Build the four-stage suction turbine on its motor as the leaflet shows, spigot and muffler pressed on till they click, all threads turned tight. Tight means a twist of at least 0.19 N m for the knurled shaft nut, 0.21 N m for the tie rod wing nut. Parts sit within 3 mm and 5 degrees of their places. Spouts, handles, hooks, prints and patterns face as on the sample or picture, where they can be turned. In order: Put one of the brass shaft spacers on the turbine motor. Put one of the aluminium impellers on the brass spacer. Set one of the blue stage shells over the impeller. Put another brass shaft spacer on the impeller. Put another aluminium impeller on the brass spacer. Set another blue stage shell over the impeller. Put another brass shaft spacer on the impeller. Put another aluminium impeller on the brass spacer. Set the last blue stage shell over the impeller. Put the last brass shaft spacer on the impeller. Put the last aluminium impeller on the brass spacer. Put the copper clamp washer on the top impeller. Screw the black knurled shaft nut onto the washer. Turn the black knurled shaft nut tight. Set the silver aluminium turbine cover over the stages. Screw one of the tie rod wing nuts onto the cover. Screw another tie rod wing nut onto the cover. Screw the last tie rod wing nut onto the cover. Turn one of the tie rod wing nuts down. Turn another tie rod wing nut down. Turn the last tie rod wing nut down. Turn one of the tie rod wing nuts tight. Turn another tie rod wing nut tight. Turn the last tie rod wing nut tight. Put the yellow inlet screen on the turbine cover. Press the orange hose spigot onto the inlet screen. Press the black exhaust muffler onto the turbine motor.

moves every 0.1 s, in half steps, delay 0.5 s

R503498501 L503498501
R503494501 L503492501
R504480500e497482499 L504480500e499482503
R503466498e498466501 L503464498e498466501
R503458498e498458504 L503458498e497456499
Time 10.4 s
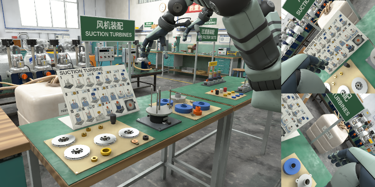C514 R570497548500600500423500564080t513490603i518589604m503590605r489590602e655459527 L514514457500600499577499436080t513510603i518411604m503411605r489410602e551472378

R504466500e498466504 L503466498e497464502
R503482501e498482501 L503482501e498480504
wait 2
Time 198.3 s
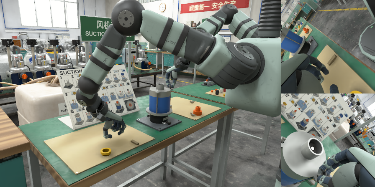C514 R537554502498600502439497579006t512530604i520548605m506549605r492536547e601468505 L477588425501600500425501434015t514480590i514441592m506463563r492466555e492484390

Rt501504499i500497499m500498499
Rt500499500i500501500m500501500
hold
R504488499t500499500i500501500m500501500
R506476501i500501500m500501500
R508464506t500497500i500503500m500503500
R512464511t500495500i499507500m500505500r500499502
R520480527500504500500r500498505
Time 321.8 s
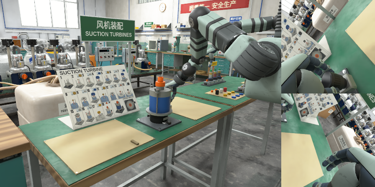C514 R600536572499600501405499530034t513515605i520562606m505563606r492534555e688472543 L539578519493599492584502446020t508478603i518443605m502446604r492463547e558476469

L504498502500500497500t501488497i499505498m498505498
L504496502t499499500i499500500m498501500
L504492499499502496500i499501500
L505490496t504493500i501499500m501499501r500503509
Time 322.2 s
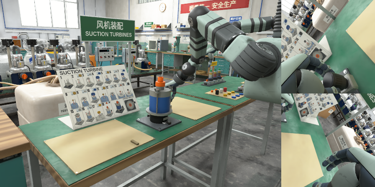C514 R599536572500600501405499530034t513515605i520562606m505563606r492534555e688472543 L538578519492599492584502446021t510479604i519445605m506446604r492463547e558475469

L505492496500500497500t505485498i501504499m501503499r500503507
Lt505478495i500509498m500508497r500501504
Lt504476492i499513496m500512495r500500498
Li498513496
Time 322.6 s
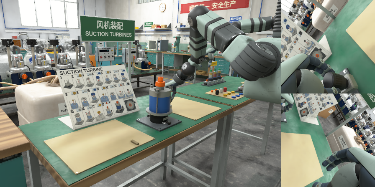C514 R599536572500600501405499530034t513515605i520562606m505563606r492534555e688472543 L538578519493599491584501446023t509480604i519444605m505446604r492463547e558475469

L500498497500500500500t503479493r500500498
Lr500500498
Lr500500498
hold
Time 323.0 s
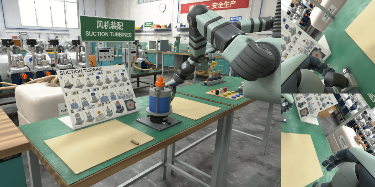C514 R599536572500600501405499530034t513515605i520562606m505563606r492534555e688472543 L539577519495599491584499446022t510478605i520442606m505444606r492466553e558474468

L500498497r500499498
hold
hold
hold
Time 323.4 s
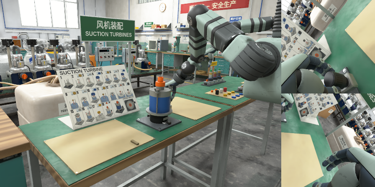C514 R599536572500600501405499530034t513515605i520562606m505563606r492534555e688472543 L539577519495599490584499446021t510478605i520442605m505444605r492466550e558474468

Li498512497r500499499
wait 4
L502496499t502488497i499507498m500506497
L503494500t500499500i500501500m500501500
Lt500501500i500499500m500499500
hold
Lt500500499i500499500m500499500
L502496499t501500500i500499500
L502488499t500504500i500495500m500496500
L500476497t502508500i500493500m500493499r500501504
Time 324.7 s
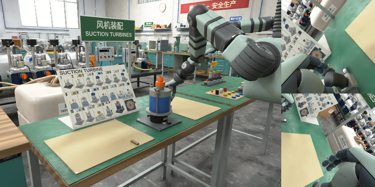C514 R599536572500600501405499530034t513515605i520562606m505563606r492534555e688472543 L539577519495599490584499446023t510478605i521442606m505444605r492464547e558474468

L499454496i499495500m500492499r500502505
L498434494502502499500t502504500i499499500m500496500r500502506
L496414493502506499500t501500500m500499500r500501505
L493404488502510499500t501499500m500501500
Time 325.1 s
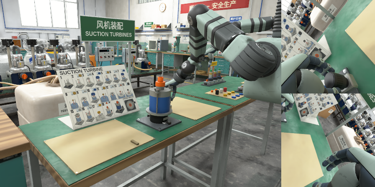C514 R599536572500600501405499530034t513515605i520562606m505563606r492534555e688472543 L539576519495599490584499446026t510480604i521440606m505441606r492464547e558474468

L485402476503516497500m500501500r500500502
L474406462503518497500m500501500
L460420445505520496500r500500501
L450434433505524496500
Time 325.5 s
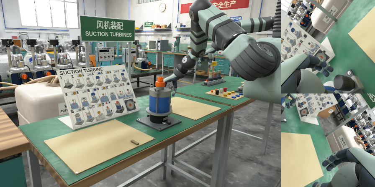C514 R599536572500600501405499530034t513515605i520562606m505563606r492534555e688472543 L539568519495599491584499445040t512487605i520435606m505434605r492466551e559468464

L444452422505526496500
L439466416503524495500e442504377
L437476414503524495500e445518377
L437480414502522496500e455528382
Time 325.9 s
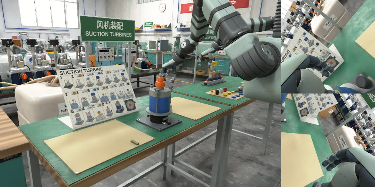C514 R600536572500600501405499530034t513515605i520562606m505563606r492534555e688472543 L536548515496600493578499437038t512486605i520436606m505435605r492466555e557456448

L439480416503520497500
L441480419502516499500
L449482428502512499500
L458486439
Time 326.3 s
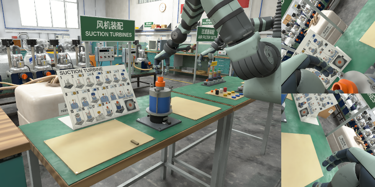C514 R599536572500600501405499530034t513515605i520562606m505563606r492534555e688472543 L525537501498600497566499425038t512486605i520436606m505435605r492466555e547452423

L470490457500504500500
L481492474
L491494486
hold
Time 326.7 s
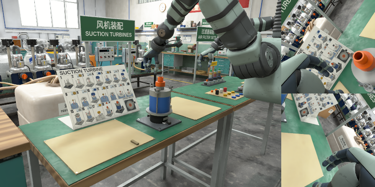C514 R599536572500600501405499530034t513515605i520562606m505563606r492534555e688472543 L512533484500600500555499416038t512486605i520436606m505435605r492466555e539458399

hold
hold
hold
hold
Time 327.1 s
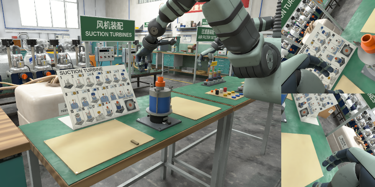C514 R599536572500600501405499530034t513515605i520562606m505563606r492534555e688472543 L505531474501600500551500414038t512486605i520436606m505435605r492466555e539462389

L503500500
hold
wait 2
L503498497
hold
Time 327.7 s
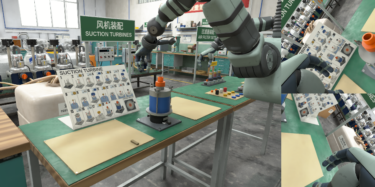C514 R599536572500600501405499530034t513515605i520562606m505563606r492534555e688472543 L504531474501600500552499414038t512486605i520436606m505435605r492466555e539462389

hold
hold
hold
hold
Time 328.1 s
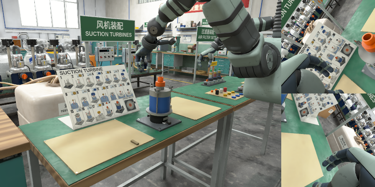C514 R599536572500600501405499530034t513515605i520562606m505563606r492534555e688472543 L504531474501600500552499414038t512486605i520436606m505435605r492466555e539462389

hold
hold
hold
hold
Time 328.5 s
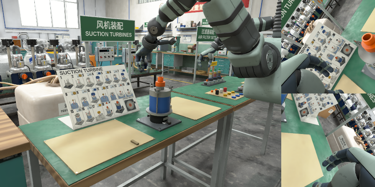C514 R599536572500600501405499530034t513515605i520562606m505563606r492534555e688472543 L505531474501600500552499414038t512486605i520436606m505435605r492466555e539462389

done
